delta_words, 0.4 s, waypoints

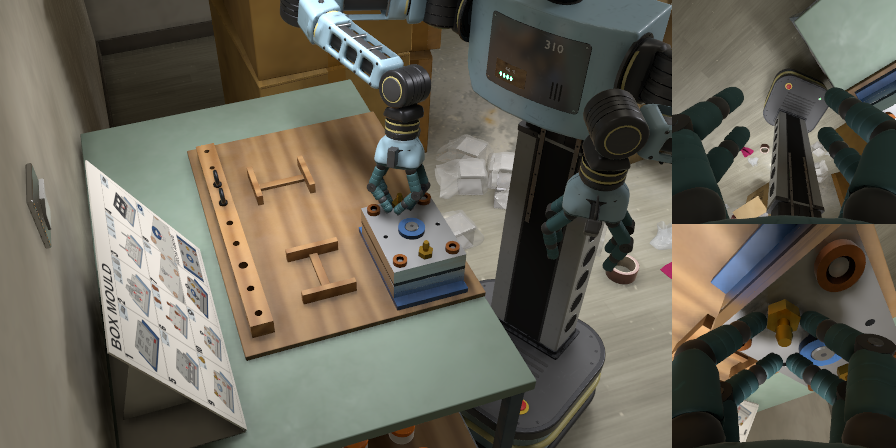R 78 925 1039, -6 96 -29, 93 -5 -38, 24, tips 18 -20 131, 19 20 131, -19 9 127, -19 -9 127. L 330 791 783, 0 100 1, -94 0 34, 61, tips 19 39 131, 19 -39 131, -19 -38 131, -19 38 131. Base. Camera 1037, -2 68 73, 100 4 0

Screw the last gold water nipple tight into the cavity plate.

R right 16 ccw 56 open 8t500496500i500504500m500513504r500487504 L right 0 open 1r500500500 B499500500
